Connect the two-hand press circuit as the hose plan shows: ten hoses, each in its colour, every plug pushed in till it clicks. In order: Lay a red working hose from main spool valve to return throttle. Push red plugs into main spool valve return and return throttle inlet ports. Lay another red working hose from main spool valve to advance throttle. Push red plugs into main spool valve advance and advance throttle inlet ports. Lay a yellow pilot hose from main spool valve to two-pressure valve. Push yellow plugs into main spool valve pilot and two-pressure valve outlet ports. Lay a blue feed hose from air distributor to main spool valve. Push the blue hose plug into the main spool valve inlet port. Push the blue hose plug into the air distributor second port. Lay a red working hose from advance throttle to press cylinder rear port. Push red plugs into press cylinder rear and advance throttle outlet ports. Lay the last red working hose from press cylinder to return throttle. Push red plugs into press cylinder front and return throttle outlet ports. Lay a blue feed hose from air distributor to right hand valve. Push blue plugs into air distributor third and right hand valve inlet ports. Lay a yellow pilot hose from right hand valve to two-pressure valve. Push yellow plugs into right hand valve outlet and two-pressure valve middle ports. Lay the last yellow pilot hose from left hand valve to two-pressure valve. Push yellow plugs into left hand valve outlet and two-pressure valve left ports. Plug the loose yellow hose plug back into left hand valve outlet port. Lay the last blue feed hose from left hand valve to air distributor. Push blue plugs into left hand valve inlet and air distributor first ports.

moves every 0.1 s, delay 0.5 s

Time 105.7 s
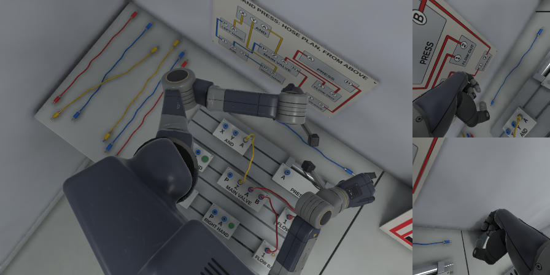C578 R607754273536593507583465542013t517527607i517567607m507544574r490540566l479539560e543752192 L552756327464593504427475436013t517473606i517433607m507457574r490460566l478460560e478725329

R514537509488486498500 L490537515513492507500e509508494
R512537507488486498500 L493538512513492507500e516510493
R510534504488486498500 L496536508514492507500e522510491
R507531502487486498500 L499533505513492506500e526511489
R505526501488487497500 L500529503508495504500e520509490
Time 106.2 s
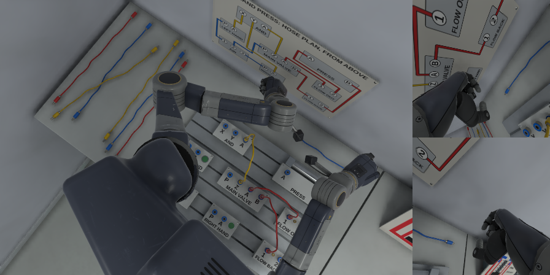C578 R617773283540591494567475570013t517527607i517567607m507544574r490540566l479539560e549750197 L540771341450584521441485420013t517473606i517433607m507457574r490460566l478460560e474727327

R504523500490488498500 L500525503504498501500
R503518500494493499500 L500520502
R502514500498497500500 L500515501
R501508500 L499508500500500500500
hold
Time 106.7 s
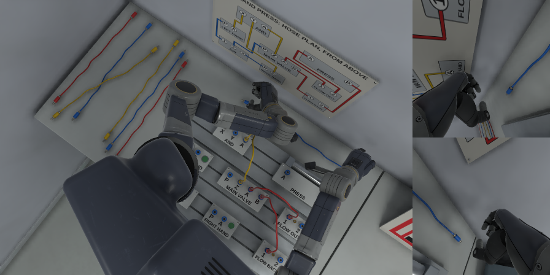C578 R623792286546587483546493589013t517527607i517567607m507544574r490540566l479539560e554748201 L538791347436570531456498410013t517473606i517433607m507457574r490460566l478460560e485732322

L500499499
hold
hold
hold
R501508498 L499508500500496500500
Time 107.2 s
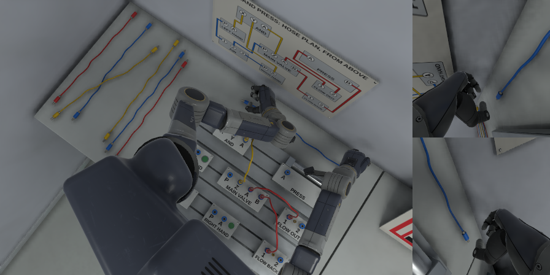C578 R625800286549585480537500593013t517527607i517567607m507544574r490540566l479539560e556746202 L537800349435569531457500410013t517473606i517433607m507457574r490460566l478460560e487734320

R501518498 L498518500500491500500
R502524498500500499500 L498523499500489500500
R502525498 L498524499500490500500
R500521499 L498521499501494500500
R499515499 L498515499
R499507498 L499507499500500499500
hold
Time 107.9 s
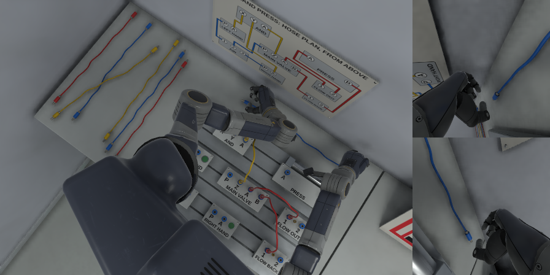C578 R625806286549585480537500593013t517527607i517567607m507544574r490540566l479539560e556746203 L537805349433569525465500406013t517473606i517433607m507457574r490460566l478460560e492736316

Lt501500501
Li500500501
Rt500504500i500496500 Lt501497501i501503501
Rt500505500 Lt501495501i501505501
Ri500496500 L499501499
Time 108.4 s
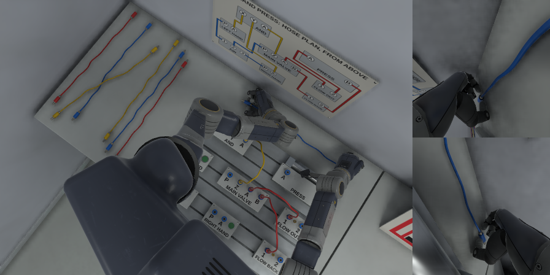C578 R626814285550584480537500593013t517527606i517566607m507544574r490540566l479539560e557745205 L536814349431569520472500404013t517473606i517433607m507457574r490460566l478460560e496738313

Ri500496500 Li500505500
Ri500496501 Li500505500
Rt500501500i500496501 Lt501499500i501505500
Rt500503500i500496500 Lt501498500i501505500
Ri501495500 Lt501497500i501505500
Rt500500499i500499499 Lt500499500i500501500
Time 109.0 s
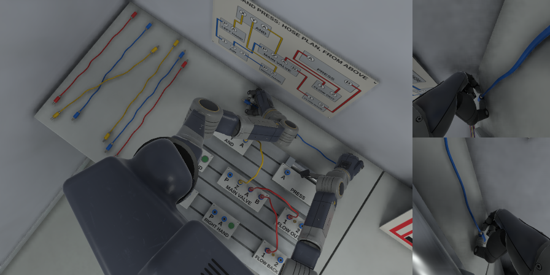C578 R626814285550585480537500593006t517532606i518562607m507544574r490540566l479539560e557745205 L537813349431570521472501404006t517468607i518437608m507457574r490460566l478460560e496738313

Rt501504498i501496498m500500498r500500498l500501498 Lt500498498i500503498m500500499r500500499l501500499
Rt501508496i501493496m500500497r500500497l500500497 Lt501495497i501507496m500500497r500500497l501500498
Rt501509496l501500497 Lt501492496i502509495l501500497
Rt502509496i502492497m500500497r500500497l501500497 Lt501493497m500500497r500500497
Rm500500497r500500497 Lt501493497i502509496m500500497r500500497l500500498
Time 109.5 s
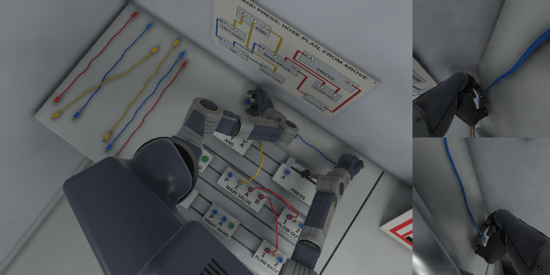C578 R626814286550585481537500593003t517533607i518558608m507544574r490540566l479539560e557745205 L537813349431570521472501404003t517467607i518441608m507457574r490460566l478460560e496737313

Rm500500497r500500497l500500498 Lm500500497r500500497l500500498
R499501500t501509495m500500497r500500497l500500498 L500501497m500500497r500500497l500500498
Lt500493497i501510496m500500497r500500497l500499498
Ri500492496m500500497r500501497l500501498
Lm500500497r500499497l500499498
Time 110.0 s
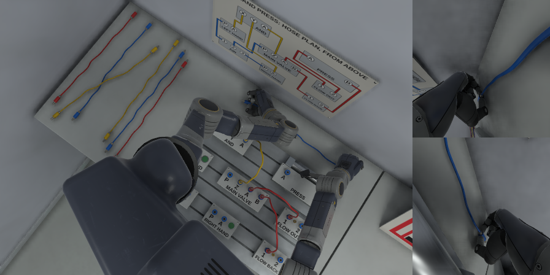C578 R626814285550585480537500593002t517534606i519558607m507544569r490540562l479539555e557745205 L537813349431570520472501404001t518465605i519441607m507456570r490460562l479460556e496738313

Rm500500497l500501498
Rm500501498r499501499l500501499
Li502510495m500499498r499499499l500499498
hold
R499499499r500501499l500501499 L499500498
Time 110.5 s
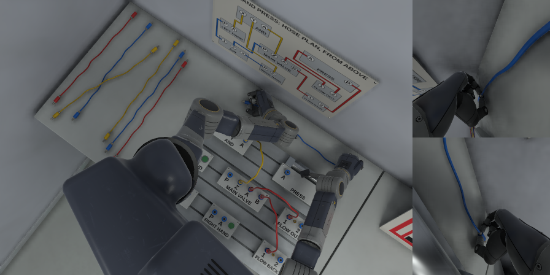C578 R626814286550585481537500593002t517534606i518557607m507544565r490540558l479540552e557745206 L537813349431570521472501404001t518465606i518442608m507456566r491460558l479459553e496738313

R497491500 L501492497r500498499
R496481501t502508496i501493497m500500499r500501499 L503482496e498494507
R497470500t502505497i501496498r500502499 L503469496t500495498i501507496e496492511
R498464498i500497499r500501500 L502461494t500497499i501505497e494492512
R499459496501500501500t501505497m500500501 L503456495499501500500e493491513
R500458494502501502500t500506497i501496498 L502454495498502499500t500496498i501506496e491489514
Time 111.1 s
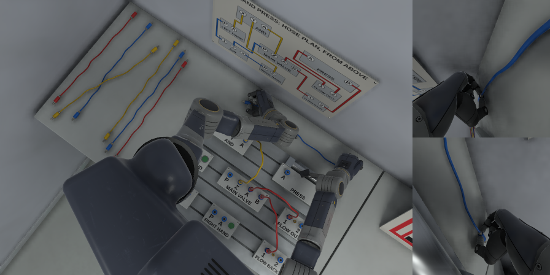C578 R625813286550585480537500593003t517534607i518557607m507545563r490542556l478542551e557745205 L537812348431570520472500404002t518466606i518442608m507455563r490458556l478458551e496738313

R503459494505503506500t500507496i501494497 L501454496494504496500t500495498i501507496
R504462493508505510500 L500456496489507493500t500494497i502508495
R504463493510506511500t500508495i501493496m500500499 L500457496487509491500t500493497i502509495
R503464492511506512500t500506497i501495498 L501457495488510491500t500492496i502510494e479488512
R502464490512506512500t500504498i500497499 L505458491488509491500e486488510
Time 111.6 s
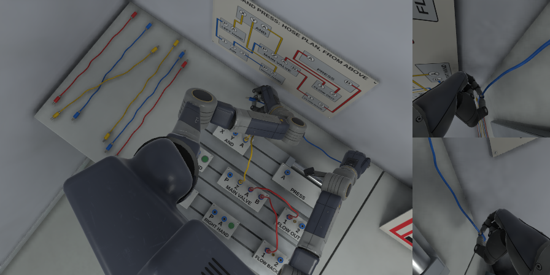C578 R624793285548586482537499593003t518534606i518558608m507545563r490543556l478542551e555747200 L539791346432571520470499405002t518466606i518442608m507455563r490457556l478458551e491733321

R501465488512507512500i501496498 L508461487487509492500t501491496e493491507
R498467485511507512500m500500501l500500501 L512465482487509492500t500492497i502509495e499494505
R495468482511506512500 L516468478487509491500i502510494e505496503
R492471480511506513500t501505497 L519474475487509491500i502509495e509498501
R489474477511506513500t501506497i501494497 L521479472487509491500i502510494e511500500
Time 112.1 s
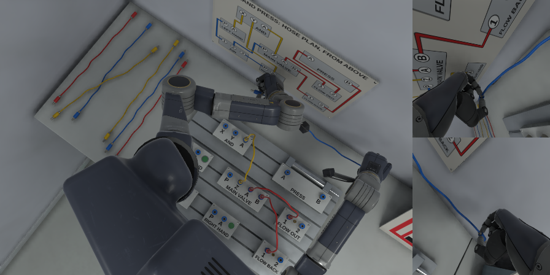C578 R625773282528596496548490587002t518534606i518558608m507545562r490543556l478542551e557747199 L541768343448585513453485413002t518466606i518442608m507455563r490457556l478458551e478727327

R486478475511506512500t501507496m500500499l501500500 L523484470487509491500i502509495e513502499
R484481473511507512500t501508496i501493496 L524487470488510491500t500496499i501507496
R482484472511506513500t501509495i501492495 L524489470488510491500t500497499i501506497
R481487472511506513500 L524490469487509490500l500500501
R480489472511506512500t501510495i502491496 L524490470487509490500r500500501
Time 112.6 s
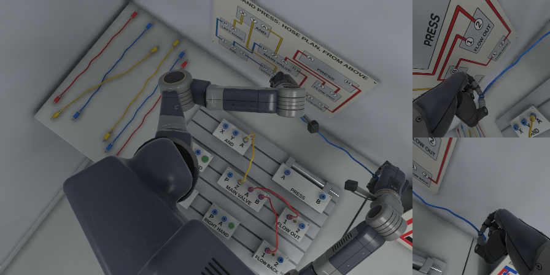C578 R621756273506599515561485578002t518534606i519558608m507545563r490543556l478542551e556748196 L551752331465594498435474428002t517466606i519442608m507455563r490457556l478458551e481725328

R479490471511506512500 L524490470487509491500t500496499m500500501e512503496
R479491471511506513500 L524490470487509491500e512502496
R480491472511506513500 L524490470487509490500i501506496e512504494
R480490472511506512500 L524491470487509490500t500495498i501507496r500500499e512505492
R479490471511506512500 L524491470487509491500i501506496m500500499e512505492
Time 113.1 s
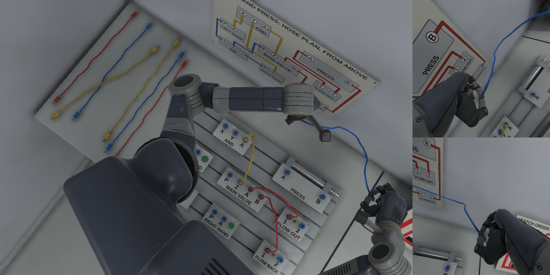C578 R611747259487592537574484566002t518534606i518558608m507545562r490543556l478542551e547752189 L566746313480596481419473449002t517466606i519443608m507455563r490457556l478458551e488728326

R479491471511506513500 L524491470487509491500t500496499e513504492
R479491472511506513500 L524491470487509490500t500495498
R481492474511506512500 L524491471487509490500t500494498i501507496
R482493476511506512500 L523492473488509490500t500493497i501508495l501500499
R483493479511506512500 L520493476488509490500t501492497i502509494
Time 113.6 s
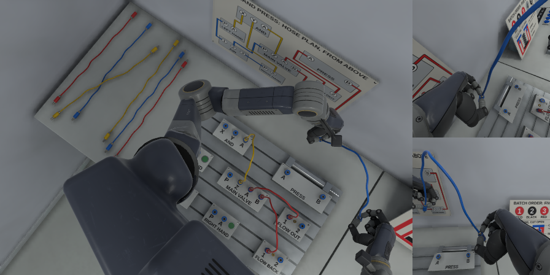C578 R599741244473577558584490553002t518534606i519557608m507545562r490543556l478542551e534754181 L580741296490591460407477471002t517466606i519443608m507455564r490457556l478458551e495729323

R485494481511505512500 L517494479487509491500t501491496i502510494
R487495483510505511500t501509496i501492496 L515495482489508492500
R489496486508504508500t501508496i500493496r500500499 L512496485491506493500
R493497492504502504500t501505498i500496498 L506497491495503496500t501494498i502508495
Lt500496499i501505497
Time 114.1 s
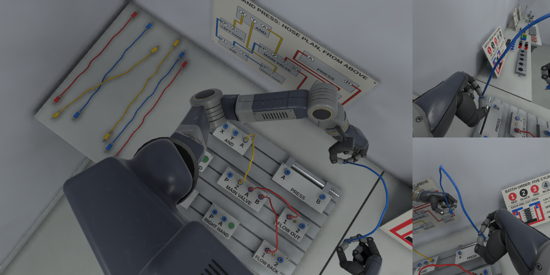C578 R588736231466555576591500541002t518534606i519557608m507545562r490543556l478542551e519753175 L594736280497580440401491493002t517466606i518443608m507455563r490457556l478458551e502732317

R499500500m500500501
Rr500500501 Ll500500501
Lm500500501r500500501
hold
hold
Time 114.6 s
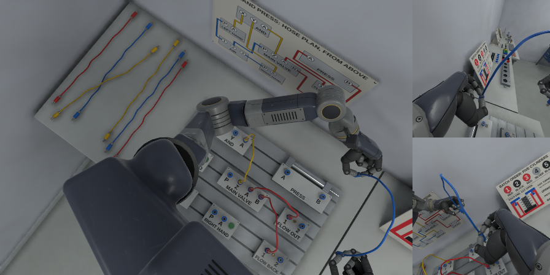C578 R584734225465542584593507536002t518534607i519557608m507545562r490543556l478542551e511752174 L599734273498572430400500503002t518466607i519443608m507455563r490457556l478458551e505734314

hold
hold
hold
B498501500
B493506500
B486512500
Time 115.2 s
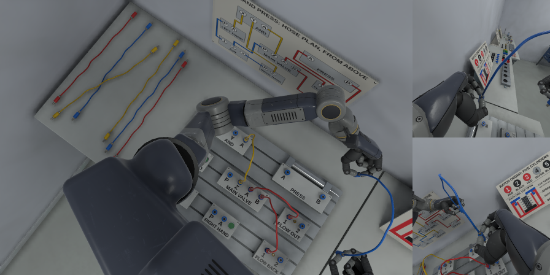C578 R584734226464542584593507536002t518534607i519557608m507545563r490543557l478542551e511752174 L599734274498572430400500503002t517466607i518443608m507455564r490457557l478458552e505734314

B479518500
B472524500
B466530500
B461534500
B457538499
B453540499
B451542500
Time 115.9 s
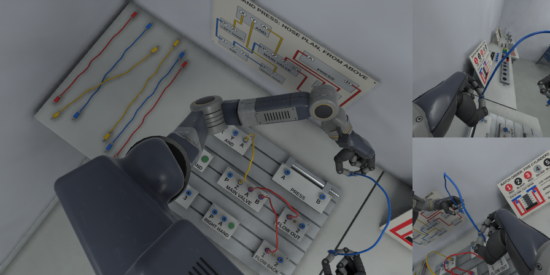C578 R575734227464542584593507536002t518534607i519557608m507545563r490543557l478542551e499751176 L591734275498572430400499503002t517466607i518443608m507455564r490457557l478458552e493734316

B450543500
B449544500
B450543500
B452541500
B455539499
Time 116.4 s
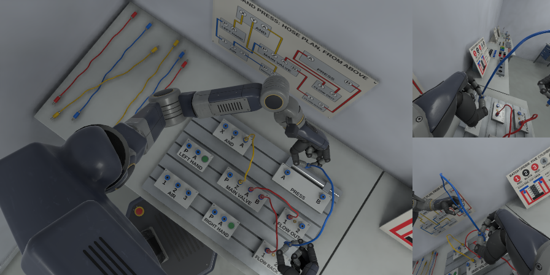C578 R544734233465542584593507536002t518534607i519557608m507545563r490543557l478542551e467752182 L560734281498572430400499503002t517466607i518443608m507455564r490457557l478458552e461734322

B459536499
B464531500
B469526500
B476521500
B483515500
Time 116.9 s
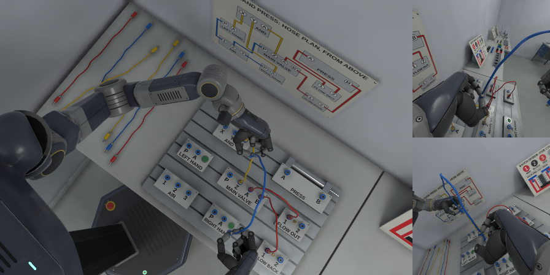C578 R508734240465542584593507536002t518534607i519557608m507545563r490543557l478542551e432752189 L523734288498572430400500503002t517466607i518443608m507455564r490457557l478458552e426734329

B490509500
hold
hold
B500500500
hold
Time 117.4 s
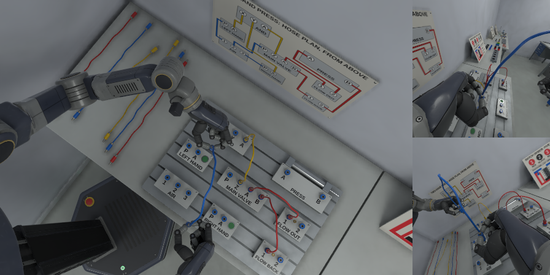C578 R485733244465542584593507536002t518534607i519557608m507545563r490543557l478542551e412752193 L500734292498572430400500503002t517466607i518443608m507455564r490457557l478458552e406734332

hold
hold
hold
hold
hold
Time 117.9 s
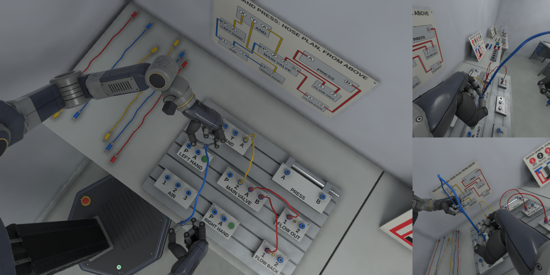C578 R484734244465542584593507536002t518534607i519557608m507545563r490543557l478542551e411752193 L500734292497572430400499503002t517466607i518443608m507455564r490457557l478458552e405734333

hold
hold
hold
hold
R490502491 L500506506
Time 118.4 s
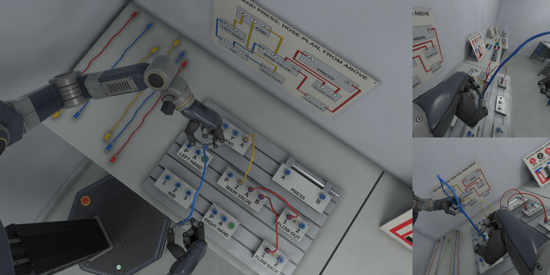C578 R483734244465542584593507536002t518534607i519557608m507545563r490543557l478542551e410752193 L499734292498572430400500503002t517466607i518443608m507455564r490457557l478458552e404734333

R481506485 L502514511500501499500
R478518490 L506524505500501498500
R480531499 L511533496501501498500
R490539511 L516538489i501506496
R500542520t500506497 L518540486501501499500t501495498i502507495m500500499
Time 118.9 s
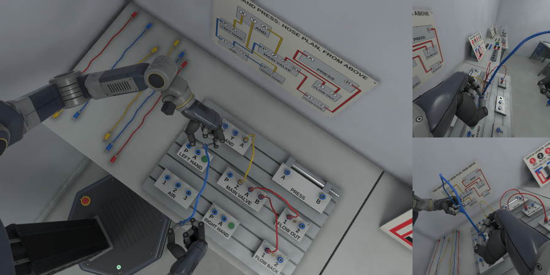C578 R483734244465542584593507536002t518534607i519557608m507545563r490543557l478542551e408751193 L499734292498572430400500503002t517466607i518443608m507455564r490457557l478458552e404734333

R505542526i501495497r500500499 L518541485t501494498i502508495r499500499
R507541528t500508496i501494497 L518540485500501498500t501493497i502509494l500500499
R507540528i501493496 L517539484t500492497e512500489
R506540527t501509495i501492496m500500499 L516539484501500498500t500491496i501510493
R506537525t501510494i501491495 L514536487
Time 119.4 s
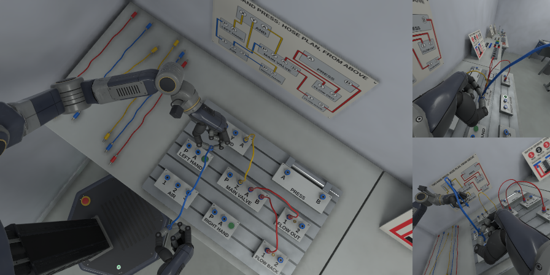C578 R475749244465542584593507536002t518534607i519557608m507545563r490543557l478542551e393744188 L505751292498572431400502505002t517466607i518443608m507455564r490457557l478458552e406737327

R507533523500501500500 L512532489501501498500
R506529520 L510527491
R505524517 L508523493
R503518512 L504518495501500498500
R502513508 L501514497501501498500
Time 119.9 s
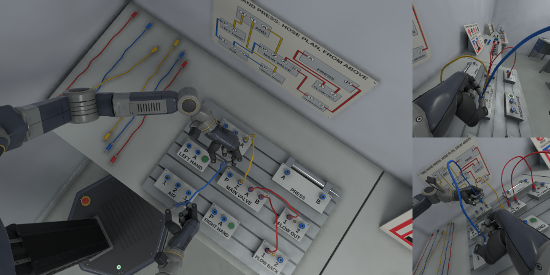C578 R478772259464541584593507536002t517534607i519557608m507545563r490543556l478542551e398746187 L515774284498573431400504508002t518466607i518443608m507455563r489457556l478458551e414737320

R501507505t501509495i502492496 L499508499t500492497i502509495
Rt501506497i501495497l500500499 Lt500495498i501506496
Rt501505498i501496498 Lt500496499
R499499499m500500501l500499500
R499499499 Ll501500501
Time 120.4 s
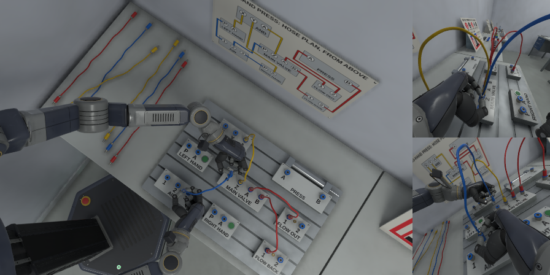C578 R481786269465541584593508536002t517534606i518557608m507545562r490543556l478542551e405749188 L520788280498573432401507509002t518466607i518443608m507455563r489457556l478458551e420736314

Rt500505497 Lm500500501
hold
hold
hold
hold
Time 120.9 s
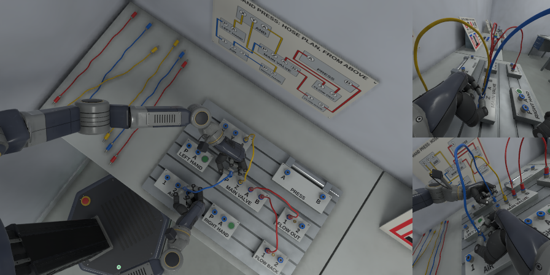C578 R482787269465541584593507535002t518534607i519557608m507545563r490543556l478542551e405749188 L520789280498573432401507510002t518466607i518443608m507455563r489457556l478458551e420736314

R499499500
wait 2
L498501498
L496504497
L497506498
L498507499
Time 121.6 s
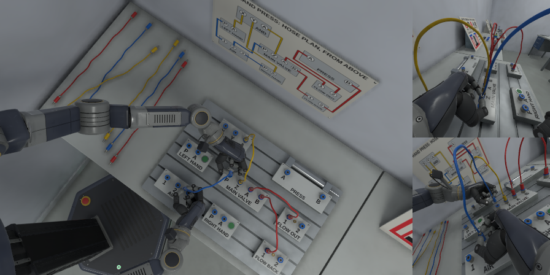C578 R482787269465541584593507535002t517534606i519557608m507545563r490543556l478541551e405749188 L520789280498574432401507510002t518466607i518443608m507455564r489457556l478458551e420736314

hold
L499501500
hold
hold
hold
hold
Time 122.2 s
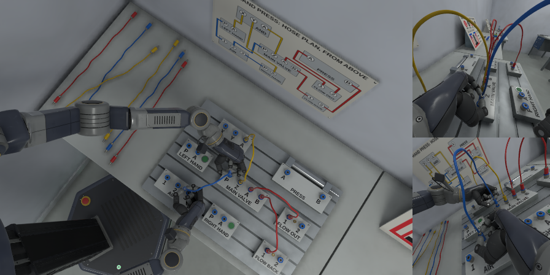C578 R482787269465541584593507535002t517534606i519557608m507545563r490543556l478541551e405749188 L519792279498573432401507510002t518467607i518443608m507455564r489457556l478458551e420736313

L499501500t500492497i502508496r500500501l500501501
L499502501t500488494i502511493
L499503501t501487493i503513492l501500500
L499505500t501484491i503515490r500500499l501499499
L499506500t501482490i504517489m500500499
L499506499t501480488i504519487l500500499
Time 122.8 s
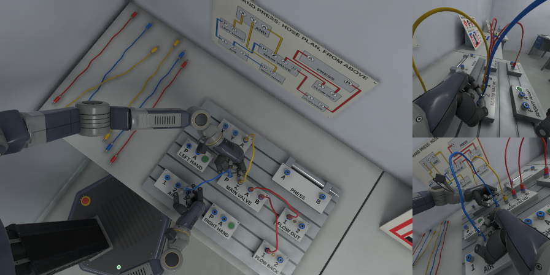C578 R482787269465541584593507535002t517534606i519557608m507545563r490543556l478541551e405749188 L519792279498574432401507510002t518467607i518443608m507455564r489457556l478458551e420736313

L499506499t501477486i504521485
L498506500t502475484i505522483
R499500500 L498507500
L498508499
hold
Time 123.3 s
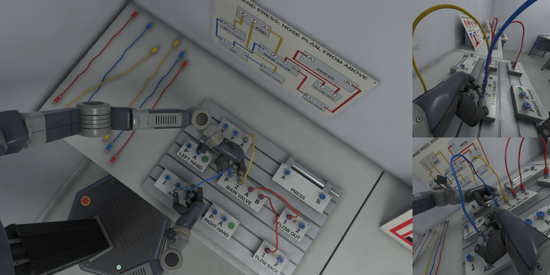C578 R482787269465541584593507535002t517534606i519557608m507545563r490543556l478541551e405749188 L519793280498573432401507510002t519466607i519443608m507455563r490457556l478458551e422736312

hold
L498504499
R500499500 L497501499
L497500499
hold
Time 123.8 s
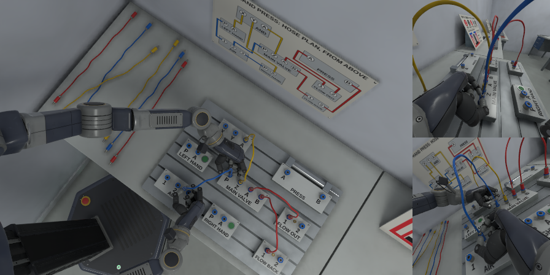C578 R481787269465541584593507535002t517534606i519557608m507545563r490543556l478541551e405749188 L520794280499573432401507510002t520466607i519443607m507455563r490457556l478458551e422735312

hold
hold
hold
L499500499t500480487i504518488
L499499499t500493497i501507497
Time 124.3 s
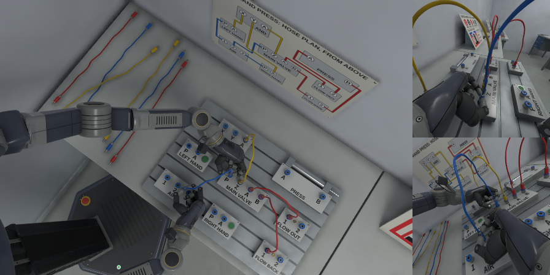C578 R482787270465541584593507535002t517534606i519557608m507545563r490543556l478541551e405749188 L519794280498574432401507510002t519466607i519443607m507455563r490457556l478458551e421736312

L498497499t500501500i500499500
L498496499t500502500i500498500
L499496499t501504500i500497499
Lt501505500i500496500
Lt499504500i499495500m500501505r500501502l501502504
Lt498501499m500502507r500502506l500501503
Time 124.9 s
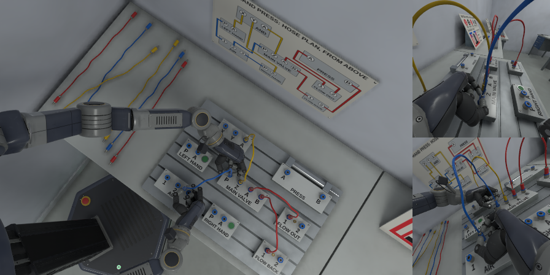C578 R481787270465541584593507535002t517534606i519557608m507545563r490543556l478541551e405749188 L519794280498574432401507510002t519466607i518443608m507455563r490457556l478458551e421736312

Lm500502507r500501504l501502506
Lt499499499m499500506r500501503
Lt500499500m499499505r500500502l500500503
Lr500500502l500500502
L499494500500500501500t500495500i501505500r500500504l500500502
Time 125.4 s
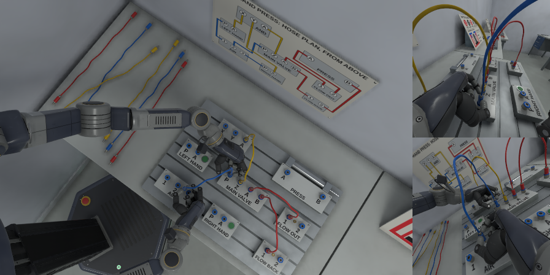C578 R481787270465541584593507535002t517534606i519557608m507545563r490543556l478541551e405749188 L519793279498574432401507510010t519472607i518437608m507456565r490458557l478460553e421736313

L499484499500500503500
L500483499501500504500i501505500l501500501
L500491500501500504500t500498500i500505500
L500497500500500503500i500505500e505494505
Lt500498500i500505500
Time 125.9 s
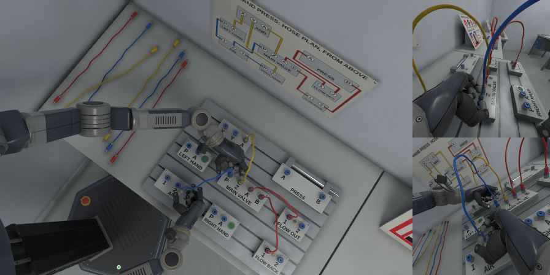C578 R481787270465541584593507535002t517534606i519557608m507545563r490543556l478541551e405749188 L519793279498573432401506510009t518470607i518436608m506457574r490459563l478461558e421736313

L499501500t500498500i501505500
L498503500t500497500i501505499
L498505499t500497500i501505499
L499506499t500497500i501505499
L499508499t499496500i500502499
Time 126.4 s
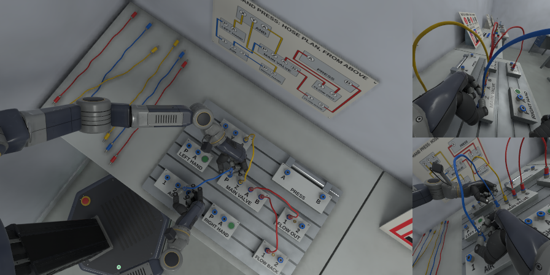C578 R482787270465541584593507535002t517534606i519557608m507545563r490543556l478541551e405749188 L520788279494574433400500510000t518465607i518444608m506457574r490459566l479461559e422734316

L499510499t499498499i500503498
L498512499t500494497i501507496m500500497r500500497l500500498
L497514499t500492496i502510495
L497515498m500500497r500500497l501500497
L495515497m501500497r500500497
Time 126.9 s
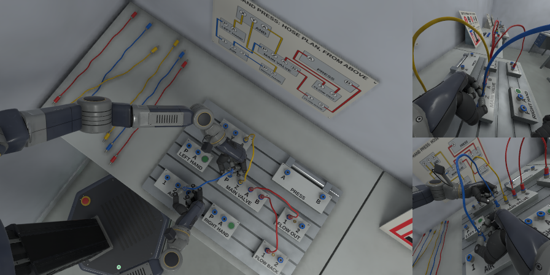C578 R481786270465541584593507535002t517534606i519557608m507545563r490543556l478541551e405749188 L520789279494573432400501510000t518463606i520448608m506457574r490459566l479461559e423734315

L494515498m500500497l501499498
L496515500m500500497r500500497l500500498
L497515502m500500497l500500498
R501500500 L498515503m500500497r500499497l500500498
L497511503i501507497m500500497l500499498
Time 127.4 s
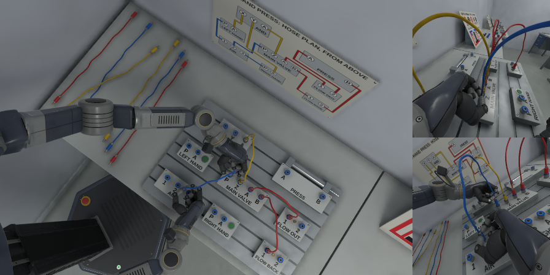C578 R481786269465541584593507535002t517534606i519557608m507545563r490543556l478541551e405749188 L521790279495573432400502509000t520462604i519449606m506457571r490459563l479461557e424733313

L495503501
L494499499m500499498r500499498l500499498
Lm500499498
Ll500499499
Li499508494r500499499l500499499
